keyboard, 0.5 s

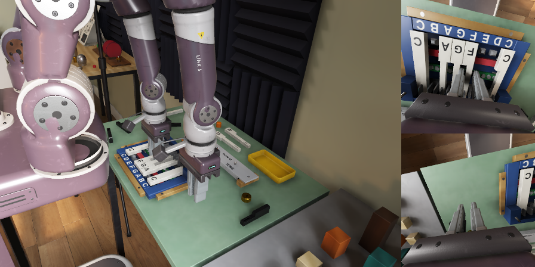R 13 463 513, -1 100 0, -55 0 84, 16. L -115 510 734, -1 100 0, -55 0 83, 21. Base. Camera 541, 2 50 86, 100 -5 0

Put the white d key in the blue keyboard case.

L> r6 x5
